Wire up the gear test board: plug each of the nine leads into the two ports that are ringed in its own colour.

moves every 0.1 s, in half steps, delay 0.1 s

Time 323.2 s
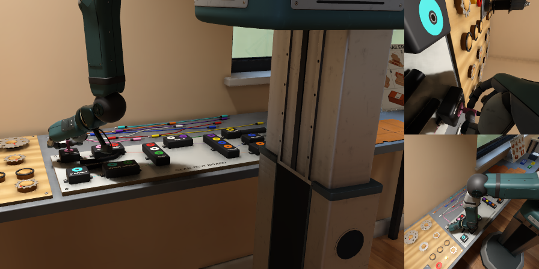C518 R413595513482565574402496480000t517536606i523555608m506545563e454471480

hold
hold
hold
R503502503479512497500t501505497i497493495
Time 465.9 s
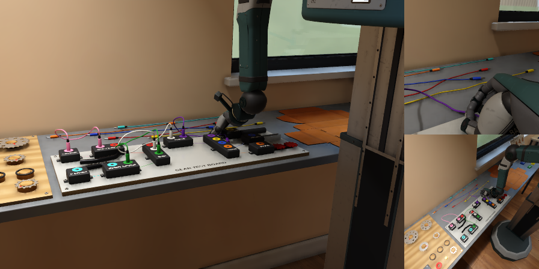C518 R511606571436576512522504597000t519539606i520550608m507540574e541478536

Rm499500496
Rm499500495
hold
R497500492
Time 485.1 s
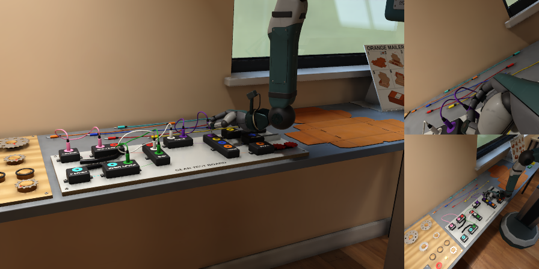C518 R507591551406531488490508599000t517538605i519555607m506544563e565488526

R500512500
R501510499
R503506500
R503504500
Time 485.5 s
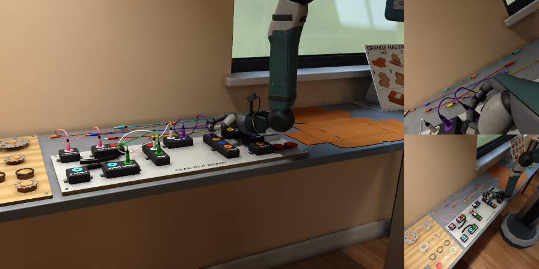C518 R507593551406531488490508599000t517538605i519555607m506544563e565490525

R506504500
hold
R504504501
R502504504
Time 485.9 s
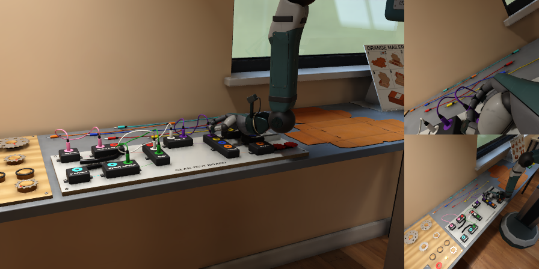C518 R508593551406531488490507599000t518537605i519555608m506544563e565490525

R507504504499502499500
R511506499
R513506498501500493500
R514508496501498487500
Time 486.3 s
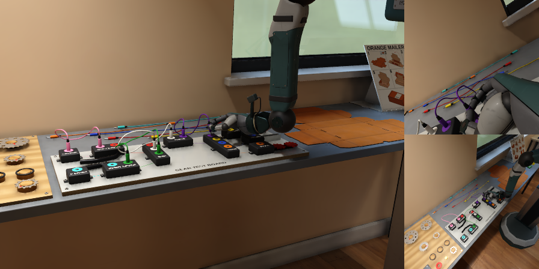C518 R508593551406531489491508599000t519537605i519555608m506544563e566489526

R512508495502498483500
R511510494502496480500
R507510495501494474500
R504510496501492472500
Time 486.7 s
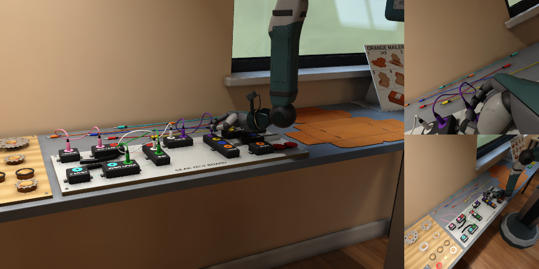C518 R510594551410542487489507599000t519537605i519555608m506544563e564484527

R504508498501496487500
R507506498499502504500
R507504498499502501500
R504502498499498492500
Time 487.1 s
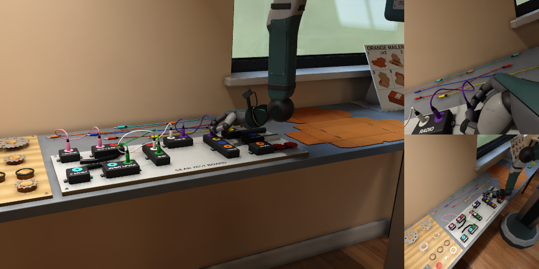C518 R510595551413547486488507599000t519537605i519555608m506544563e564483527

hold
Ri504482487
R505502497500500497500
hold
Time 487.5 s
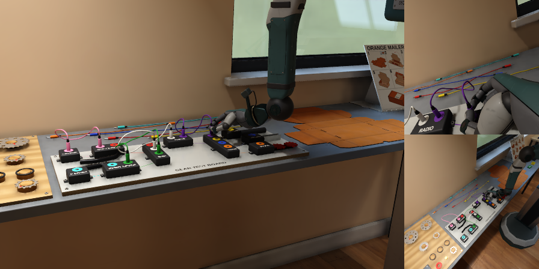C518 R509595551415550485488508599000t519537605i519555608m506544563e564481527

hold
hold
R504502498511488475500t500513492i503486490
R501500499522474450500t500505498i501495497
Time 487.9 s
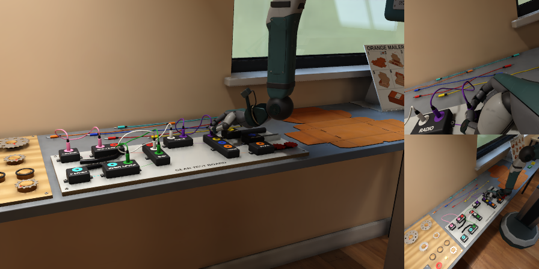C518 R509595551416552485487507599000t518537605i519555608m506544563e564479528

R501492499529462437500t500499500i500501500
R500482500527456436500t500497500i499503500
R496476502521458446500t500495501i499504500
R494476500515468462500
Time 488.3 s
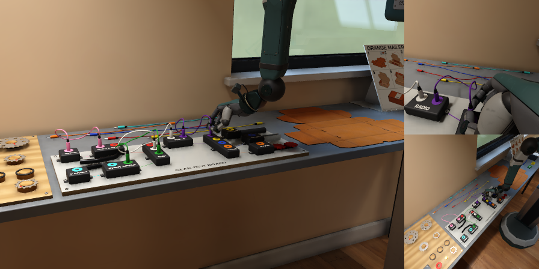C518 R510594551451585480461499592002t518534606i518558609m506544563e562463528

R499486499509482478500t500498500i500504500m500500501
R499496499502492491500t499505500i501494499m500499511
Rt499505500i501494499
hold
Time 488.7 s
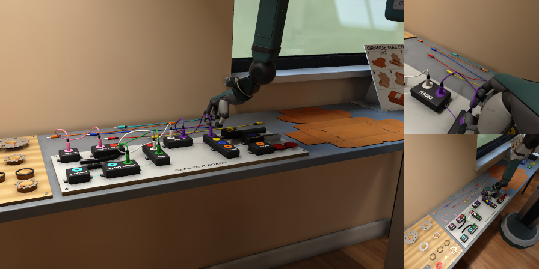C518 R511592551465591480451500587005t518532606i518560609m506544566e562459528

Rt500503500i501495500
Rt501502498i501496498
Rt501511493i502488492m500500498
Rt501513492i502487491m500500497
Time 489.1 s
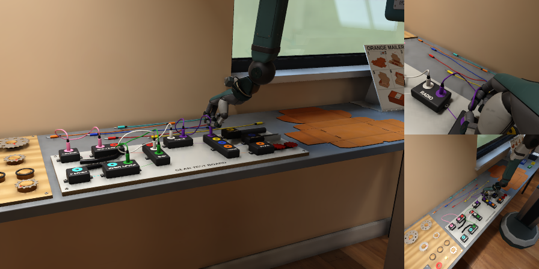C518 R511592551465591480451500587000t518535607i519554608m506543574e562460528

R501502501t501514492i502487492m500500497
R506506502i502486491m500500497
R504512501500502500500t502515491m500500497
R503518500i503485490m500500497
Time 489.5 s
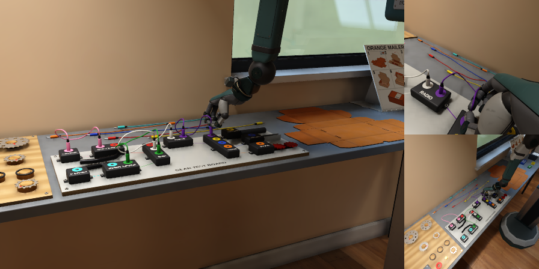C518 R511592551465591480451500587000t517535607i519554608m506543571e562460528

R501520499500500500500
R503524497t502516491i503485491m500500497
R503528497
R503530497
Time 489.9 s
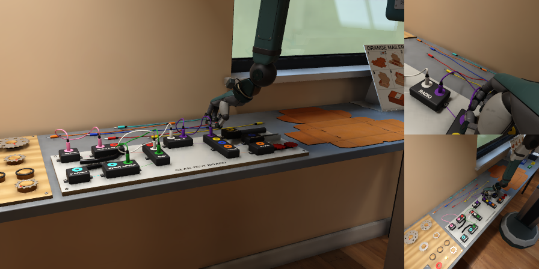C518 R511594551464591480451500587000t518535606i519553607m507544567e562462528

R501526496t502517491i503485491m500501499
R501524496
R500516497t502518490i503484490m500501499
R499510499t501514493i502487493
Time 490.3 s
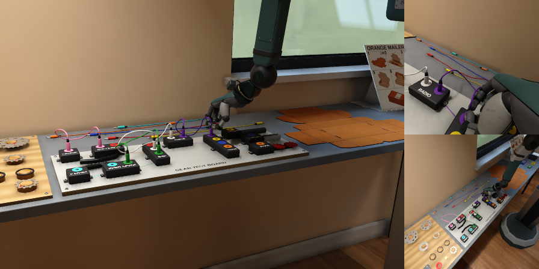C518 R511594551464591480451499587000t518535605i519553606m507544565e562462528

R499506499t501505498i501495498
R500504500t500499500i500501500m500499501
R512500505500502500500t500496500i499503500
R520498510500504500500t500495501i499504500
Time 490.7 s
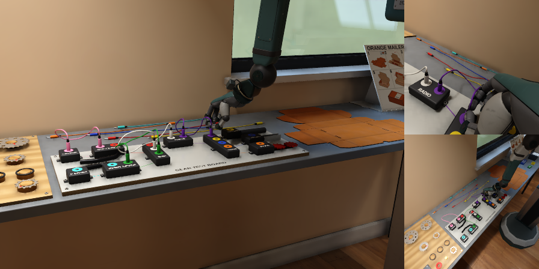C518 R511594551464591480451500587000t518535605i519554607m507544565e562461529

R518496510500504500500t500498500
Rt500501500i500505500m500500502
Ri500504501m500501504
Rt500501501m500500506
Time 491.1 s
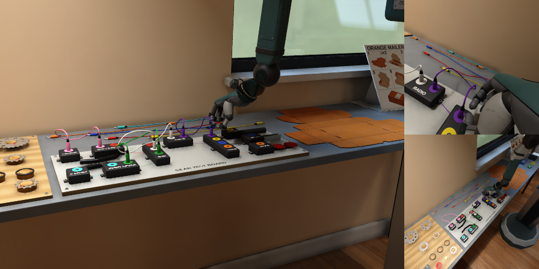C518 R514594553464591481453500588004t518533605i519559607m507544567e563461530

R501496501t500498501i499503501m500500506
R509478505
R515458508500502500500m500500503
R519436512501504501500
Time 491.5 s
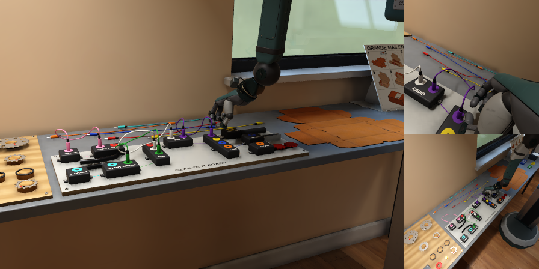C518 R515591554464591481454500589007t518532606i518562608m507544573e564456531

R521424516501506501500
R528414525504508504500
R540414533506510505500
R555438543510512509500
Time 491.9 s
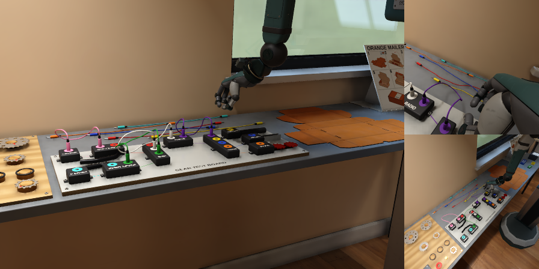C518 R521574558461591485458497591007t518531606i518563608m507544574e569440533

R564468551513514512500
R563492553513516512500
R555504546510514509500
R545514537509512505500
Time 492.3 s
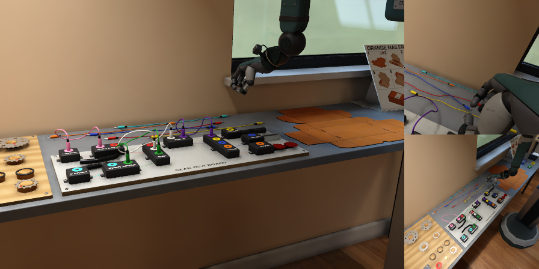C518 R533568569453588497468486594007t518531606i518563608m507544574e575440540

R534518528506508502500
R518514516
R507506507501502501500
hold
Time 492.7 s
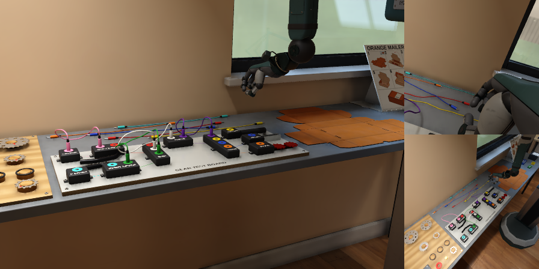C518 R538571573451587502473483595007t518531606i518563608m507544574e577443543

hold
B500500501
B504500511
B510500528
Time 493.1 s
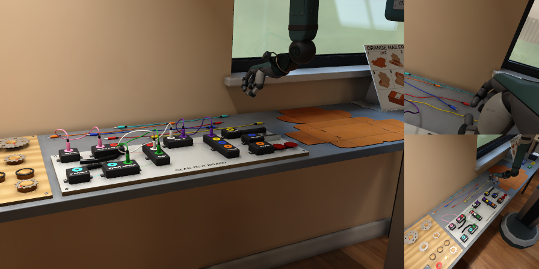C518 R538571573451587502473482595007t518531606i518563608m507544574e577443543

R497500497 B516501543
B517501547
B513500537
B506500518
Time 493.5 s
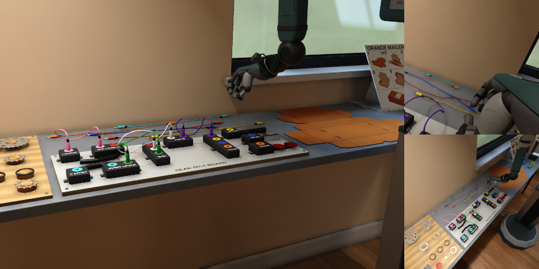C518 R523571557451587497462482591007t518531606i518563608m507544574e565443531

R504500504
hold
hold
hold
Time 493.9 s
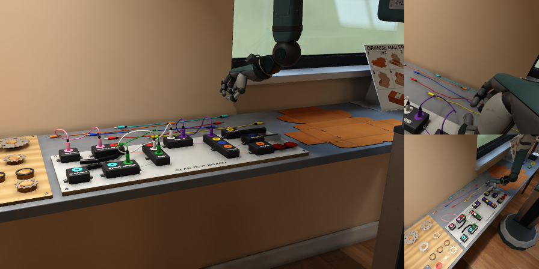C518 R521571555451587496461482590007t518531606i518563608m507544574e564444530

hold
hold
R513502522502502494500
R527504545505504488500
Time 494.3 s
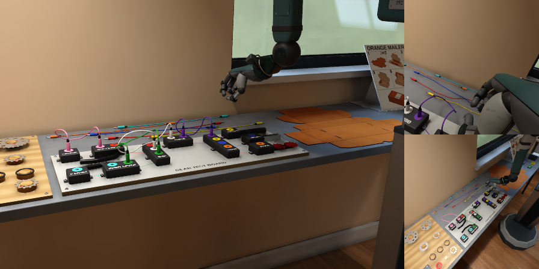C518 R522571555451587496461482590007t518531606i518563608m507544574e565443531

R541504568506504484500
R548504582507504480500
R555506594507504477500
R560508604507502474500
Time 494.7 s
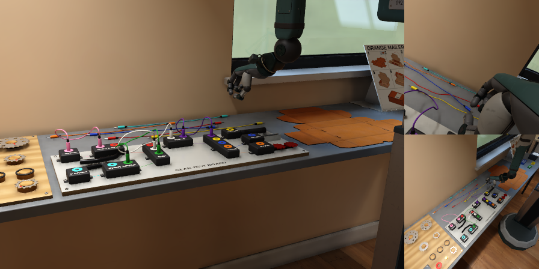C518 R530572570463593501461483590007t518531606i518563608m507544574e573442539

R565508608505502473500
R566508609505500473500
R566512609504500474500
R565520608501498474500
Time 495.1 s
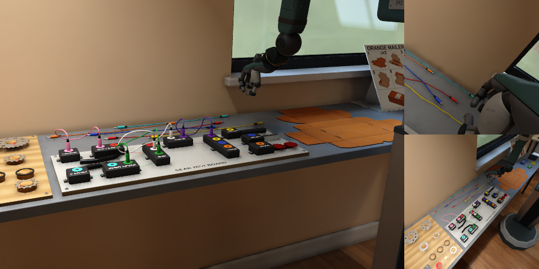C518 R542574590479598505459486590007t518531606i518563608m507544574e581442545

R557542596500498479500
R546564575500498484500
R533576548501500490500
R522578527
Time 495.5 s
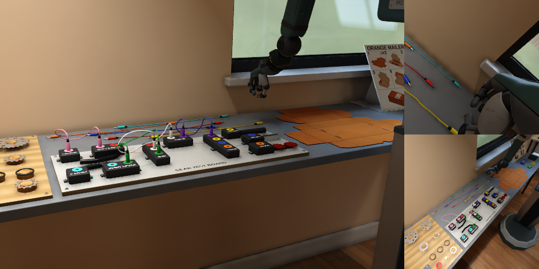C518 R554585611495600505456493590007t518531606i518563608m507544574e590455553

R512568513
R508552509
R503528505
R501510501500500500500
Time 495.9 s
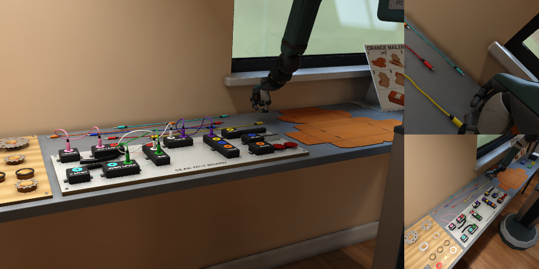C518 R556597614496600505456493590007t518531606i518563608m507544574e590466554

hold
hold
R500518500501498499500
R497538500501496499500
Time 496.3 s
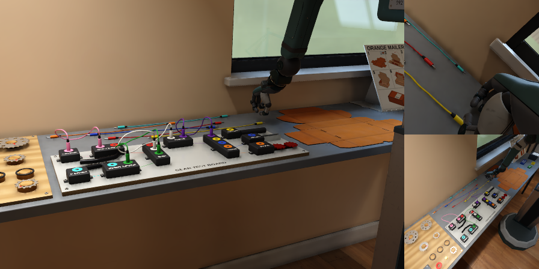C518 R557599614497600506456493590007t518531606i518563608m507544574e591468554

R499546499501496499500
R500540500
R500530500
R500522500t500505500i501495500
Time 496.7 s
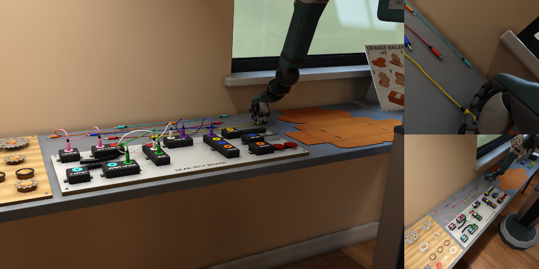C518 R556607614498600506455493589007t518531606i518563608m507544574e591476553

hold
Ri501495500
Ri500495500
Ri500495500
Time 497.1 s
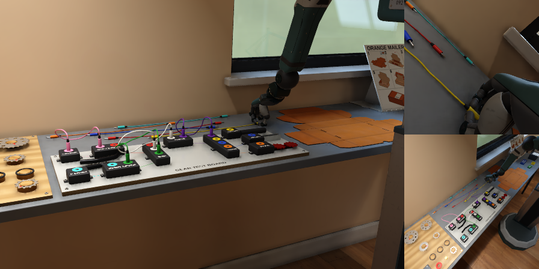C518 R556609614497600506455493589000t518536606i519557608m507544574e591479553

Rt500503497i501494496m500500499
Rt501511493i502489492m500500497
Rt502517489i504485488
Rt502516491i502485490m500500497
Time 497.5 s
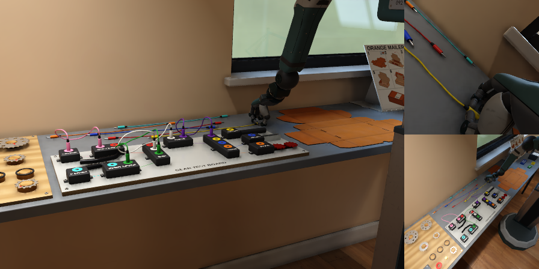C518 R556609614497600506455493589000t518537605i522554606m507544572e591479553

R500494500t503517490i500484490m500500497
R500486500t503516491m500500497
R500480500m500500497
R501478501500500500500t503517490m500500497
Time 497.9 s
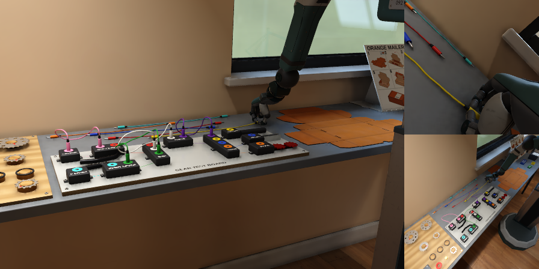C518 R556607614497600506455493589000t517537605i519555607m507544568e591476553

R513470506500502500500
R529464515500506500500m500500497
R551470527500510500500
R569480534500514500500m500500497
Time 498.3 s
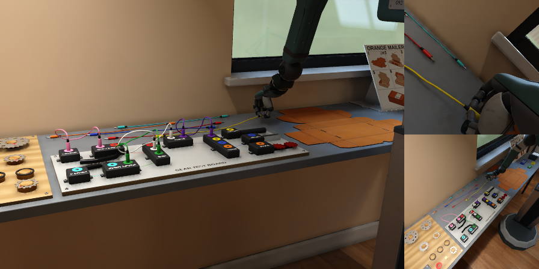C518 R562600617498600507458493591000t517537605i519555608m507544565e594470556

R580488539500516500500
R583490542500516500500
R583496542500516500500m500501499
R582494540500516500500
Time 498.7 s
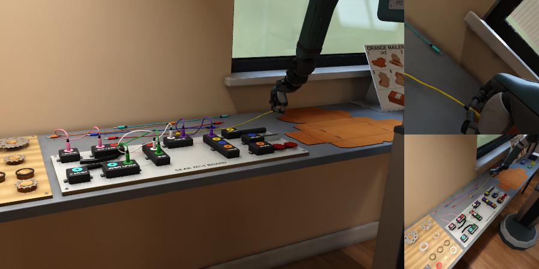C518 R578598625498600507469493595000t517537605i519555608m507544563e603468559

R574482534501516501500
R561460527502516504500
R527426508503512508500
R489398488506508511500
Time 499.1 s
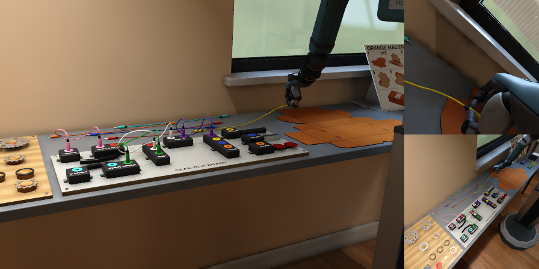C518 R590590631496600509480491598000t517537605i519555608m507545563e610461561

R457398464508508518500
R433416449510508525500
R417448437510508531500
R404474431511506536500
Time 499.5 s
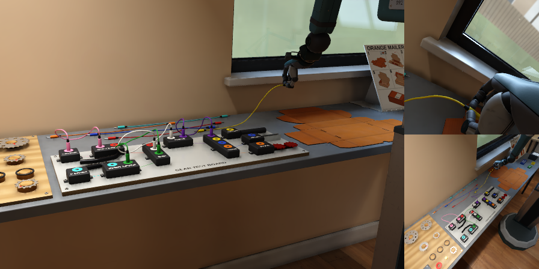C518 R577572621480597516488481597000t517537605i519555608m507545563e603444557

R398492426508504539500
R395500423508502542500
R396504424505500542500
R398504426504498544500
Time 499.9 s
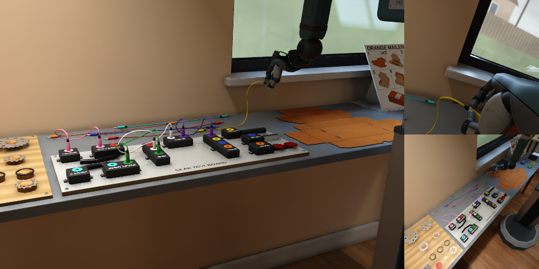C518 R556571606454586522497473596000t517537605i519555608m507545563e591448553

R396504424501496544500
R398504426500494545500
R401508431498494544500
R410518436497492540500
